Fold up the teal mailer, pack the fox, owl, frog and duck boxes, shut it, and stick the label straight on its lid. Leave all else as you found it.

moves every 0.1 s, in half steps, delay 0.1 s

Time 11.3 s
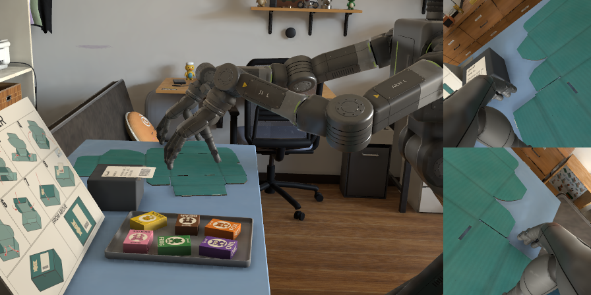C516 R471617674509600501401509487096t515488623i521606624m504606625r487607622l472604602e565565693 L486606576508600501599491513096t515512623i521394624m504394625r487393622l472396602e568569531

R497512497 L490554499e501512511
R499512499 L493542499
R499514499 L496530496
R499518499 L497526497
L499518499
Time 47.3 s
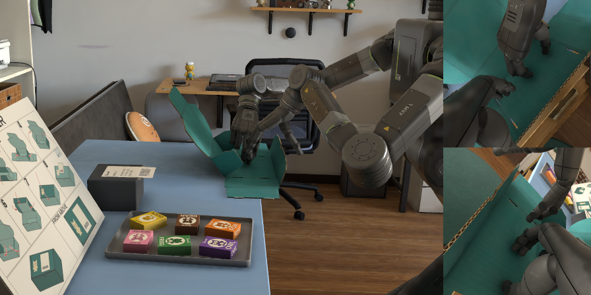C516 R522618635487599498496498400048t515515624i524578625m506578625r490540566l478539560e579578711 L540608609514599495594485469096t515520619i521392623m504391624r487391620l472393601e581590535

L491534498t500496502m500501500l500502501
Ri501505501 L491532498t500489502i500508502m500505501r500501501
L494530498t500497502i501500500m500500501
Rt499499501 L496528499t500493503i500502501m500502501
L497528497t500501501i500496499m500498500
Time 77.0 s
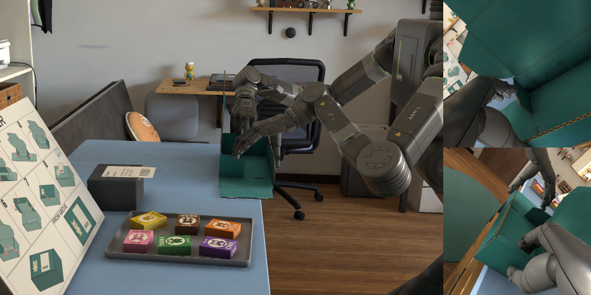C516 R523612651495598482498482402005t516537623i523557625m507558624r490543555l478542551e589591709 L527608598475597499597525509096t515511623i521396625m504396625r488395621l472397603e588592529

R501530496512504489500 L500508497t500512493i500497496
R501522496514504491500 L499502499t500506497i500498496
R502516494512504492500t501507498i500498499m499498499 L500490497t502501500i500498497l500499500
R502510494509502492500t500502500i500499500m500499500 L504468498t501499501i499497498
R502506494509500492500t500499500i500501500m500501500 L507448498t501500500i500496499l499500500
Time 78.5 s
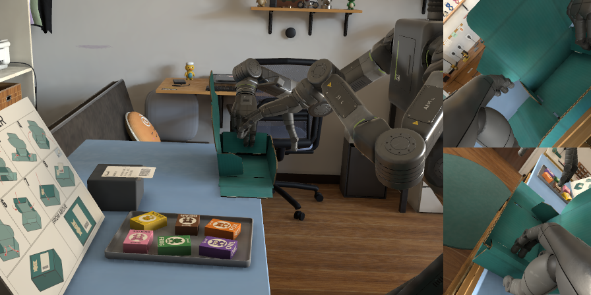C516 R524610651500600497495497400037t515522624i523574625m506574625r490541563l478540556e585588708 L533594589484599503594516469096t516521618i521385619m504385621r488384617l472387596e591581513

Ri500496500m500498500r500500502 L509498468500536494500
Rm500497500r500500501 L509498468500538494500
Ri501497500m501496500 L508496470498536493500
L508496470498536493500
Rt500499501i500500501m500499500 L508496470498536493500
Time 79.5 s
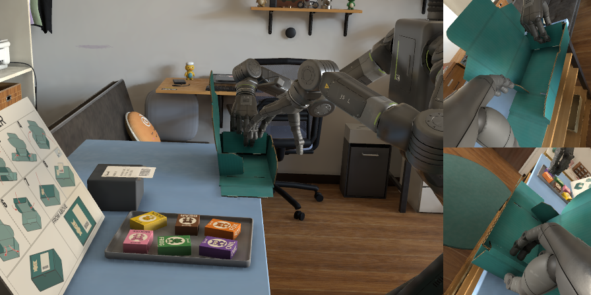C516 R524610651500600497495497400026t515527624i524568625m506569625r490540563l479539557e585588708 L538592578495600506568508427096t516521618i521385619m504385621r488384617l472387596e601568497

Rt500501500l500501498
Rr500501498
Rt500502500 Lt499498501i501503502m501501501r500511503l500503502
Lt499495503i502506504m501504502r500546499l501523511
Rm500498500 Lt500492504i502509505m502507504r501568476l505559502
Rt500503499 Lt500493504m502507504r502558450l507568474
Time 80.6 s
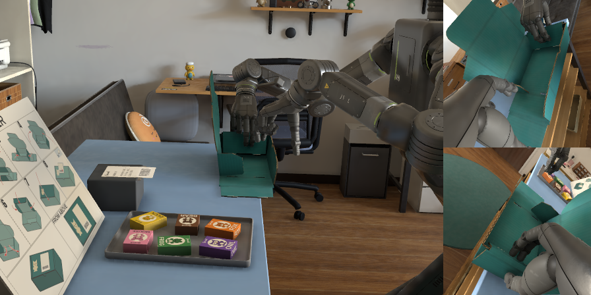C516 R524610651500600497495497400025t515527624i524566625m506567625r490541560l479540555e585588708 L538592578495600506568508427096t515512623i523395624m507393625r490461570l478461562e601568497

Rr500500501 Lr500500498
Rt500501500i499500500m500499500l500500501 Lr500500499
Rr500500502
Rl500499502
hold
Ri501500500r500500501
hold
Rt500501500r500499501l501500501
hold
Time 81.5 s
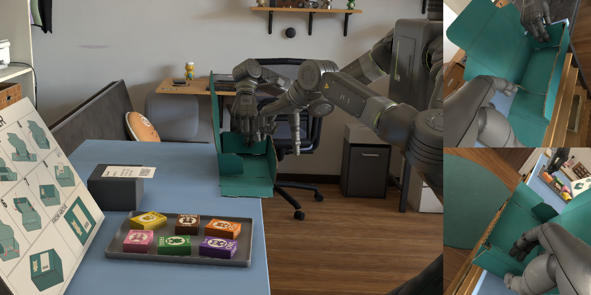C516 R524610651500600497495497400026t515526624i524567625m506567625r490540564l479539558e585588708 L538592578495600506568508427096t515512623i523394624m507394625r490460567l479461560e601568497

Rm499500500r500500501
hold
hold
Rm501500500l500500501
hold
Rr500500501
Rm500499500
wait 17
R499502499503500500500
R497502500506500500500t501504499i499498500m500498499
R497502500508500499500t501509498i499496499m500495498r500500498l500500498
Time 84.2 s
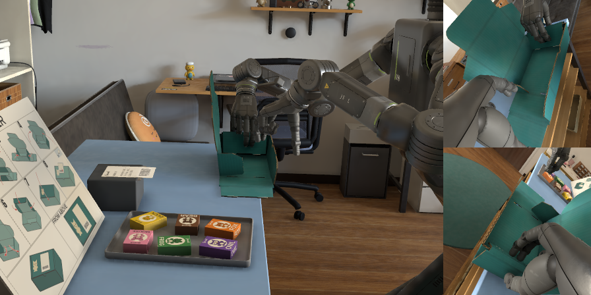C516 R524610651500600498495498400026t515526624i524567625m506567625r490541565l479539559e585588708 L538592578495600506568508427096t515512623i523394624m507394625r490460567l479461560e601568497

R497502500508500499500t501512497i499494499m500494498r500500497
R499500499508500499500l501500497
R497500500507500498500t501509498i499494499m499495499r500500497
R497500500507500498500m499495499r500500497l501501498
R497502500508500499500i500494499m500495499l500500498
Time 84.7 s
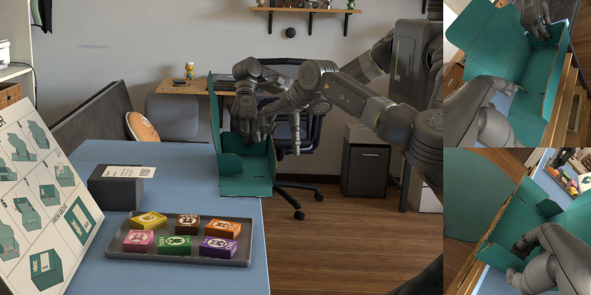C516 R524610652500600505495505400014t516534623i523563625m506563624r490540561l479539556e583586708 L538592578495600506568508427096t515512623i523394624m507394625r490460567l479461560e601568497

R499500499508500499500t500507498m500495498r500500497l500500498
R499500499507500498500m500495498l500500498
Rt500508498i499495498r500501497l500501498
R496502499
R496502499501500501500m500496499l500501499
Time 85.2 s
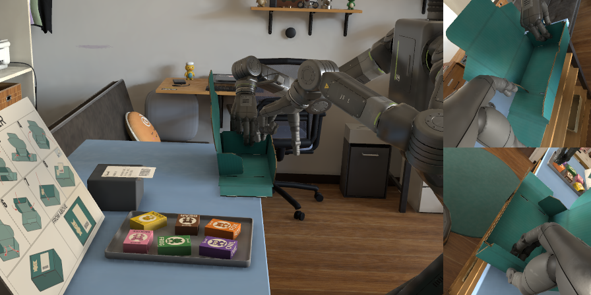C516 R524610652501599510495510401011t515535623i523560625m506561624r491541557l479540552e582585708 L538592578495600506568508427096t515512623i523394624m507394625r490460567l479461560e601568497

Rr499501499l500501499
R499500499500500500500
Rt502517494i499491497m499491496r499501500
Rt503529487i498485494m499485493
R497502497494500500500t504531485i498484494m499484492r500501500
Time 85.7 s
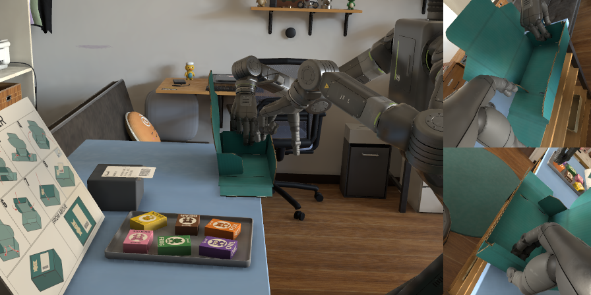C516 R524610652501599510495510401007t516537623i523559624m506560624r490542556l478541551e582585708 L538592578495600506568508427096t515512623i523394624m507394625r490460567l479461560e601568497

R497502500486500501500i497483493m499484492
R499502501479500500500t503527486m499484492
R497500503476500500500i497482493m499483492
R497500503476500500500
R497500503475500502500
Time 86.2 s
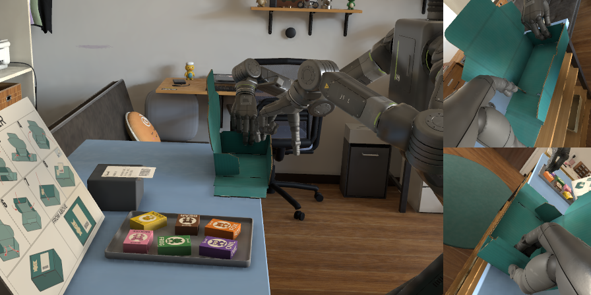C516 R524610652500600496495496400003t515541622i522559625m503558624r490543556l478541551e585587709 L538592578495600506568508427096t515512623i523394624m507394625r490460567l479461560e601568497

R499502501475500502500
R497502500475502502500
R497502500480502501500t503525488i498480491m503484491r500501499l500501500
hold
hold
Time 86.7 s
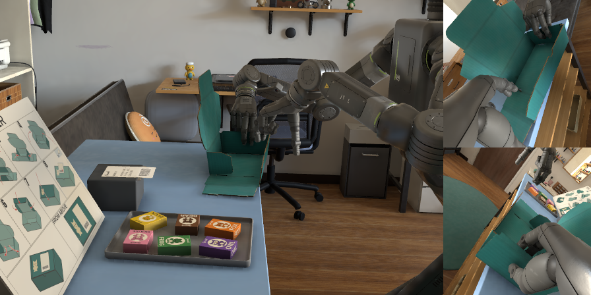C516 R524610652499597476494476403002t516541621i524559625m502558625r490543556l478542551e590592710 L538592578495600506568508427096t515512623i523394624m507394625r490460567l479461560e601568497

Rt501525488i495481491m503483490
hold
hold
hold
hold
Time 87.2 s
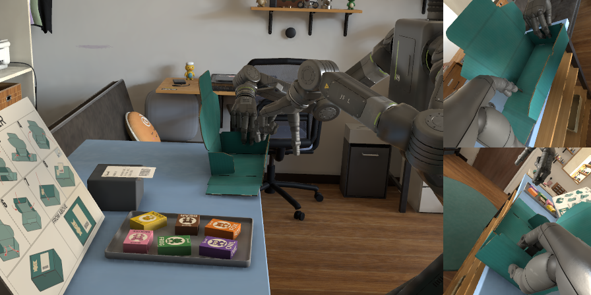C516 R524610652499597476494476403002t515541621i523559625m502558625r490544556l478542551e590592711 L538592578495600506568508427096t515512623i523394624m507394625r490460567l479461560e601568497

hold
Rt501525488i497480490m503482489
hold
hold
Rm500483490
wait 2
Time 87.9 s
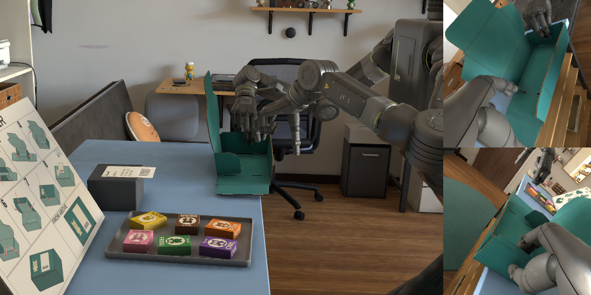C516 R524610652499597476494476403002t515541622i523558625m507558625r490544556l478542551e590592710 L538592578495600506568508427096t515512623i523394624m507394625r490460567l479461560e601568497

hold
R499502499500494500500
R499502499500490500500t499519492i498486494m496488493
R497500497499488499500t499514495i498489495m497490494
R497502497500490500500t498510497i498490496m497491495
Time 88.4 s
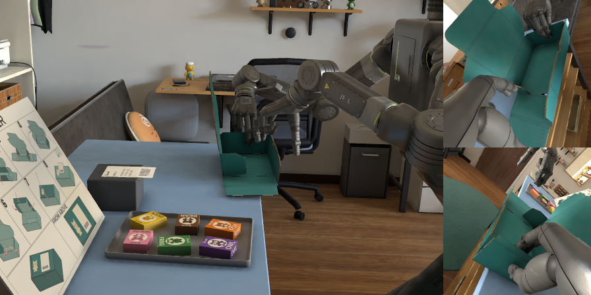C516 R524610653499597476498476403003t515540622i524558625m508558625r490544556l478542551e590591710 L538592578495600506568508427096t515512623i523394624m507394625r490460567l479461560e601568497

R497508497504494498500t499508498
R497516497508498499500t499507498i498491496
R498518496508498499500t500507498i499492497m500491495
R497524497508500499500i499493497m500492496
R497528497t501507498i499495498m500494497
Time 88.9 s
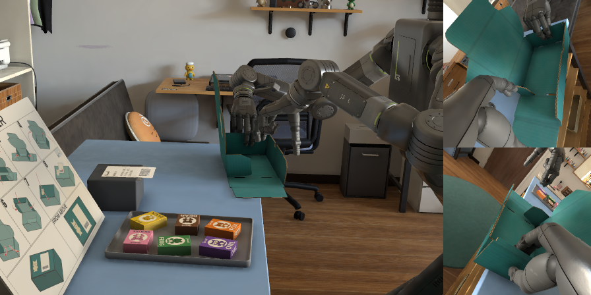C516 R524611652500598480503480402005t513538623i523557624m506558624r490544556l478542551e588590709 L538592578495600506568508427096t515512623i523394624m507394625r490460567l479461560e601568497

R497532500504500498500 L496502499
R497536500t503511496i499497499m500497499
R497540500
R499546501
R499550501t502510497i500497499
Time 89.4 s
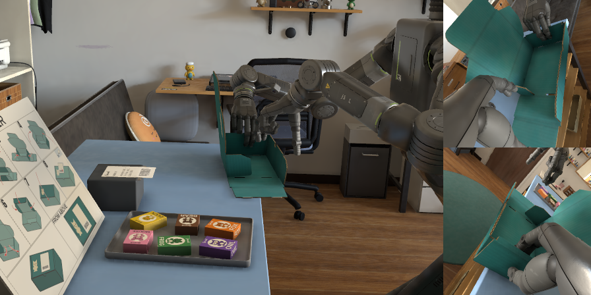C516 R524612652498598481504481402005t514537623i523556624m506557623r490544555l478542551e587590709 L538592578495600506568508427096t515512623i523394624m507394625r490460567l479461560e601568497

R500556500
R500560500
hold
hold
R493504499500500500500
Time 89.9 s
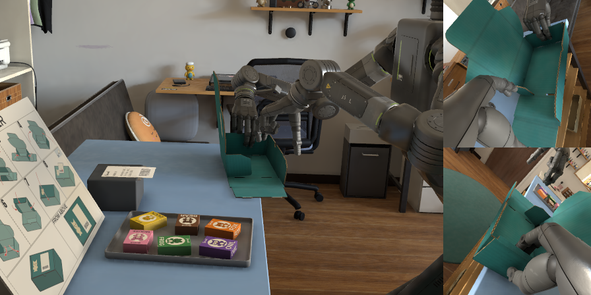C516 R524612652495598481505481402005t515536623i523556624m506557623r490544555l478542551e588590709 L539592578495600506568508427096t515512623i523394624m507394625r490460567l479461560e601568497

hold
hold
Ri499496499m500495498 L501500496
hold
hold
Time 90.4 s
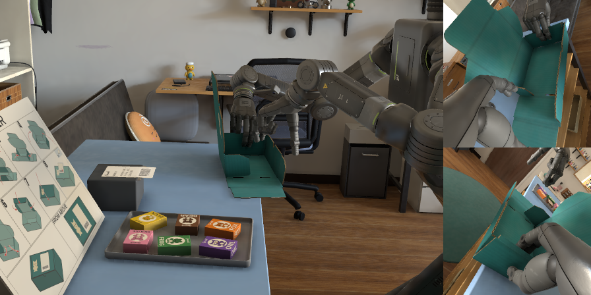C516 R523612652494598480505481402005t515537623i523557624m506558624r490544556l478542551e588591709 L538592578495600506568508427096t515512623i523394624m507394625r490460567l479461560e601568497

hold
hold
hold
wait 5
R503504497505504494500
R504504496509506492500
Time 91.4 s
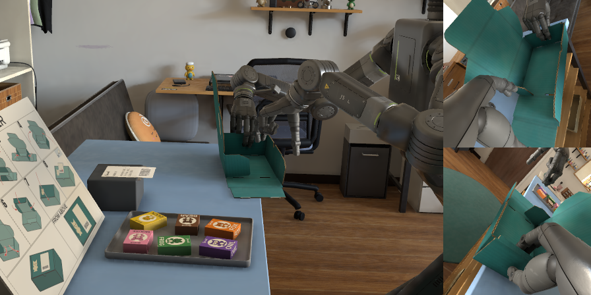C516 R523612652495598481505481402005t515537623i523557624m507558624r490544556l478542551e588590709 L538592578495600506568508427096t515512623i523394624m507394625r490460567l479461560e601568497

R505504497512508492500
R505504497512508492500
R505504497514508491500
R505504497514506491500t503510497m499495498
R503506497517504493500
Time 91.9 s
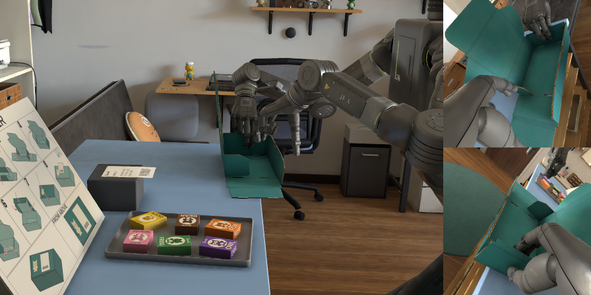C516 R525612652499600491497491400005t514537623i523557624m507558624r490544555l478542551e587589709 L538592578495600506568508427096t515512623i523394624m507394625r490460567l479461560e602568497

R501510496520502496500
R500512497521500497500
R500512497521500497500
R500516497515500498500
R500522500510500498500
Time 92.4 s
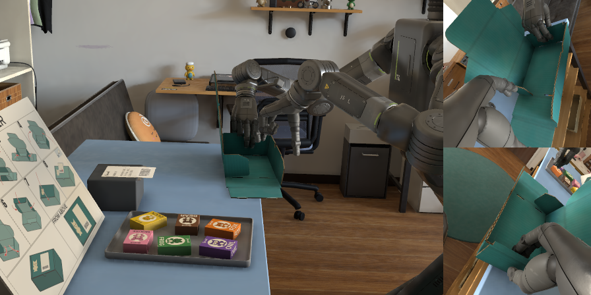C516 R525612651501600506496506400005t515537623i523556624m506557623r490544555l478542551e584587708 L538592578495600506568508427096t515512623i523394624m507394625r490460567l479461560e601568497

R500526500507500498500
R500530500507502498500
R500536500507502495500t502512496m500496499
R501538501 L496502499
R500538503505500494500
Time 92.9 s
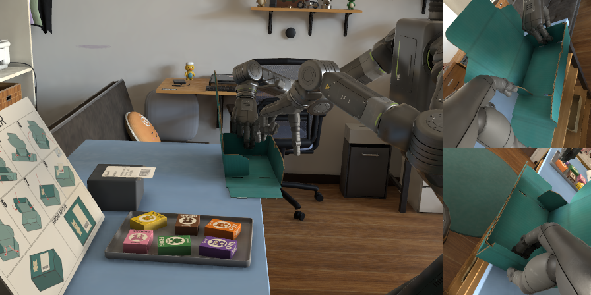C516 R525613651500599511496511401005t515535624i523555624m506556623r490543553l478542551e583586707 L538592578495600506568508427096t515512623i523394624m507394625r490460567l479461560e601568497

hold
hold
hold
hold
hold
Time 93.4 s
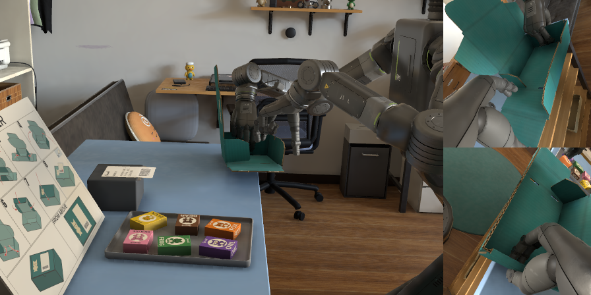C516 R524616652500599513496513401006t515534624i523554624m506555623r490543553l478542551e583586707 L538592578495600506568508427096t515512623i523394624m507394625r490460567l479461560e601568497

hold
hold
hold
hold
hold
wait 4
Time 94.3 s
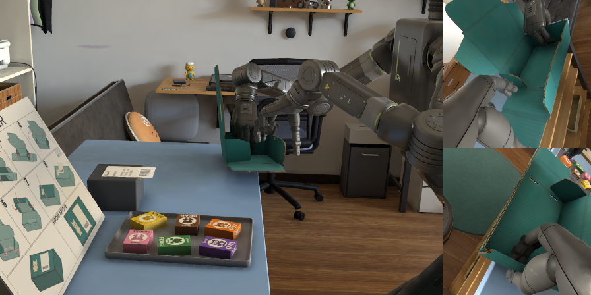C516 R525616652500599513497513401006t515534624i523554624m506556623r490543553l478542551e583586707 L538592578495600506568508427096t515512623i523394624m507394625r490460567l479461560e601568497

hold
hold
hold
hold
hold
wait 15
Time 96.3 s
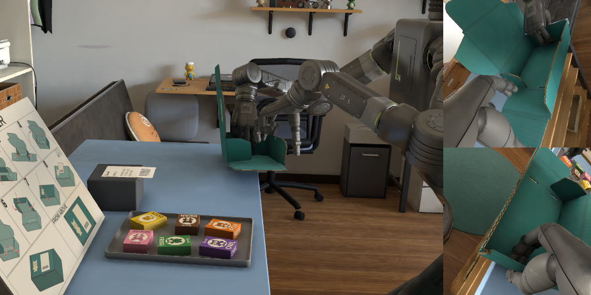C516 R525616651500599513497513401006t515534624i523554624m506556623r490543553l478542551e583586706 L538592578495600506568508427096t515512623i523394624m507394625r490460567l479461560e601568497

hold
hold
hold
hold
hold
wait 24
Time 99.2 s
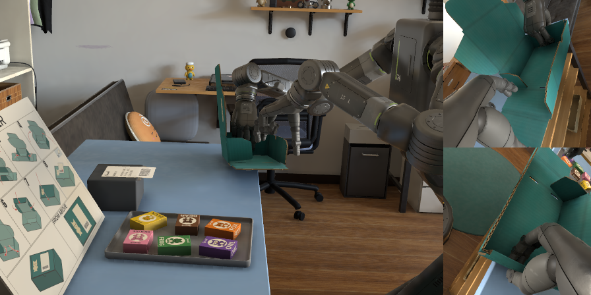C516 R525616651500599512497512401006t515534624i523555624m506556623r490543553l478542551e583586706 L538592578495600506568508427096t515512623i523394624m507394625r490460567l479461560e601568497

hold
hold
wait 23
R500514503t501511497
R502508504t500504499i500499500m500499500r500500501
R502504504t500499500i500501500m500501500r500499500
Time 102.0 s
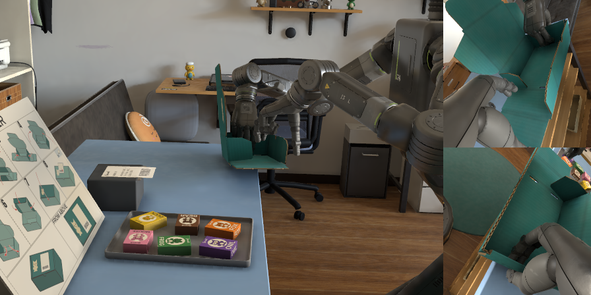C516 R525616651500599512497512401007t515534624i523555624m506557623r490543554l478542551e583586706 L538592578495600506568508427096t515512623i523394624m507394625r490460567l479461560e601568497

R500502503t500499500i500501500r500500499
R500496500499502499500t500498500i500502500m500502500r499500500
R499492499496502499500t500498500i500502500m500503500r500500501
R498488496493502499500t501498500i500503500m500503500
R498488496490500499500
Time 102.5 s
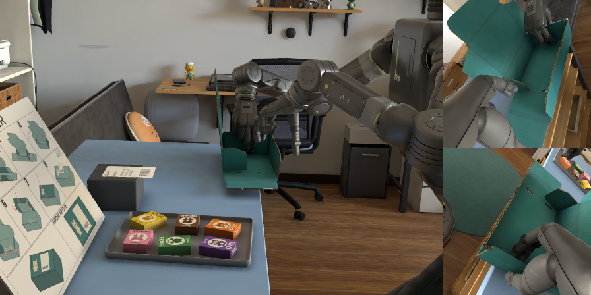C516 R525615652502599511496512401016t514528625i523558624m506559624r490543554l478542551e583586707 L538592578495600506568508427096t515512623i523394624m507394625r490460567l479461560e601568497

R498490496489500501500t500502499
R498492496486500501500r500500499
R498494496484500500500t500503499i500499499
R497494497487500499500i500498499
R496498499492500501500t500504499
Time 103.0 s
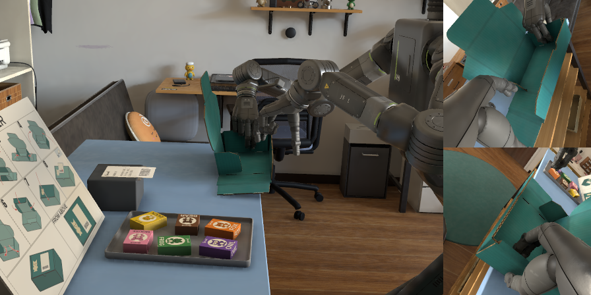C516 R525612651501600501496501400018t515528624i523561624m506561624r490543554l478542551e585588708 L538592578495600506568508427096t515512623i523394624m507394625r490460567l479461560e601568497

hold
R499502499t500504499i499497499
hold
Rt500505499
Ri500496499
hold
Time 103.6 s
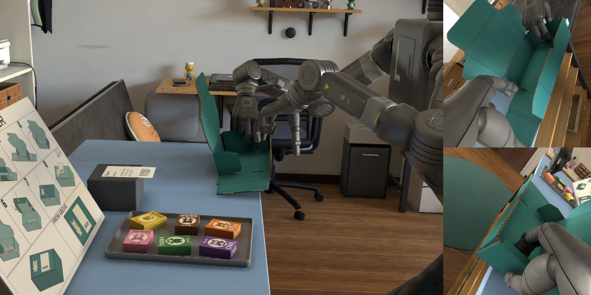C516 R525612651501600497496497400018t515528624i523561624m506561624r490543553l478542551e585588709 L538592578495600506568508427096t515512623i523394624m507394625r490460567l479461560e602568497

hold
Rt500505498
Rt500506498
hold
hold
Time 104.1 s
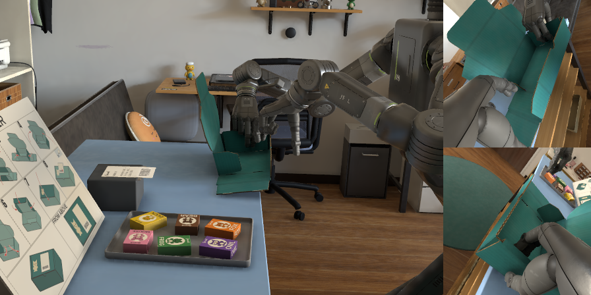C516 R525612651501600497496497400017t515528624i523559624m506561624r490543553l478542551e585588709 L538592578495600506568508427096t515512623i523394624m507394625r490460567l479461560e601568497

Rt499506499i499497500
hold
Rr500500501
hold
Ri500497499
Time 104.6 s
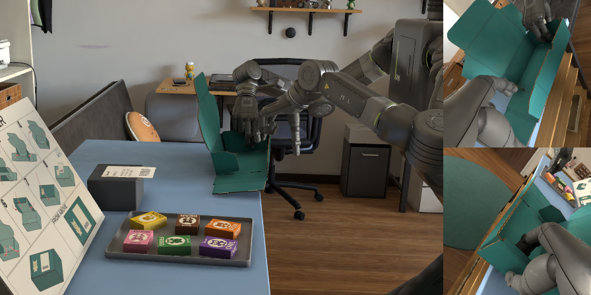C516 R525612651501600497496497400016t515529624i522559624m506561624r490543554l478542551e585588709 L538592578495600506568508427096t515512623i523394624m507394625r490460567l479461560e601568497

hold
Ri500497498r499500500
hold
hold
Ri499498499
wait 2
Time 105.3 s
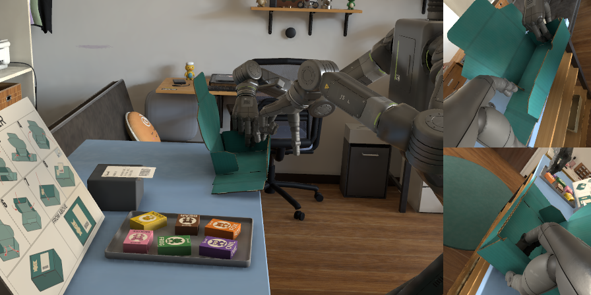C516 R525611651501600497496497400015t515530624i523558623m506561624r490543554l478542551e585588709 L538592578495600506568508427096t515512623i523394624m507394625r490460567l479461560e601568497

Ri500499499r501500500
Ri500499500
hold
Ri501498500
Rt500505499
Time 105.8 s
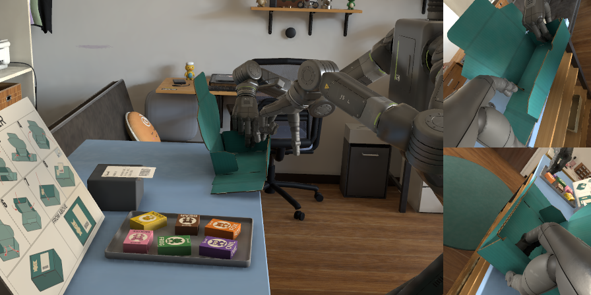C516 R525612651501600497496497400015t515530624i522559624m506561624r491544554l478542551e585588709 L538592578495600506568508427096t515512623i523394624m507394625r490460567l479461560e601568497

hold
hold
Rr499499500
Ri499498499
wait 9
Ri500499500
Rt501504499
hold
Ri500498500
Rr500501500
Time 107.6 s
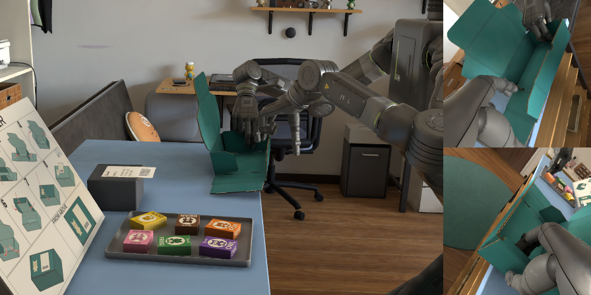C516 R525611651501600497496497400016t515530624i523560624m506561624r490543554l478542551e585588709 L538592578495600506568508427096t515512623i523394624m507394625r490460567l479461560e601568497

hold
hold
Rt500504499i500498499
hold
hold
Ri499498499
hold
hold
Rt499503500
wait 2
Ri500498499
Rt500503499
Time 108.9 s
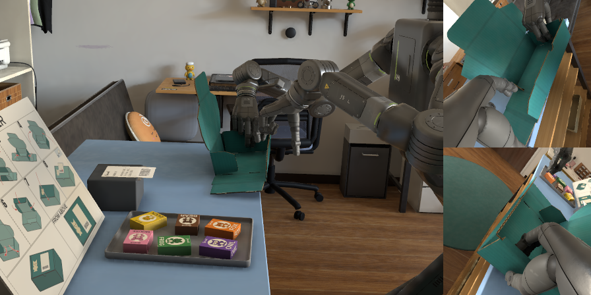C516 R525612651501600497496497400015t515530624i523559624m506561624r490544554l478542551e586588709 L538592578495600506568508427096t515512623i523394624m507394625r490460567l479461560e601568497

hold
hold
Rt500503499
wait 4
Rt500502499
hold
hold
hold
Ri500498500
hold
hold
hold
R497502497t500501499m500501500
R497504497t500499500i501503500m500504501r500499502l501498502
R497504497499500499500t500494500i501510501m500509501r500499505l500499503
R499504499496500499500t500497500i501509501m500505501r500497508l501498505
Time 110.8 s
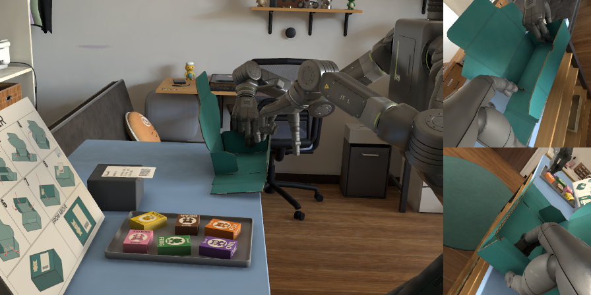C516 R525612651501600497496497400019t515528624i523561624m506564624r490543555l478541552e586588708 L538592578495600506568508427096t515512623i523394624m507394625r490460567l479461560e601568497

R499500499t500494501i501511501m500506501r500498505l500499503
R499498499496500499500t500495500i500508500r500499506
R497498497497500500500t500496500i500504500m500504500r500500505l500500502
Rt500499500i499499500r500500504
Rt500501500
